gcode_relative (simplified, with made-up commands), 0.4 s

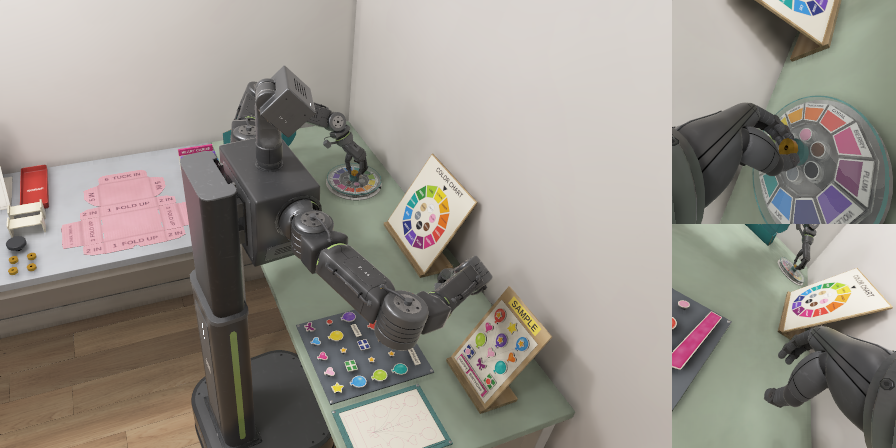R 418 -324 118, 0 0 -100, 35 94 0, 45, tips 12 11 105, 20 68 105, 5 68 105, -8 34 55, -18 33 50. L 524 373 48, -1 3 -100, -67 74 3, 17, tips 14 -25 104, 21 -54 106, 6 -55 105, -8 -35 48, -18 -35 43. Base. Camera -395 -1152 1265, 38 67 -64, 89 -45 5

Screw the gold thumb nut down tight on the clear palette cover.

T1 G91 G1 X0.2 Y0.4 Z0.0 A0.0 B0.0 C0.0 S44.5
T2 G91 G1 X0.1 Y-0.3 Z0.9 A-0.2 B-0.3 C-27.9 S2.3
T2 M100 (thumb) -2.4 5.2 2.0
T2 M100 (index) -0.4 -2.2 0.2
T2 M100 (middle) 0.2 -2.2 1.0
T2 M100 (ring) 0.0 -0.9 -0.8
T2 M100 (little) -0.3 -1.1 0.1
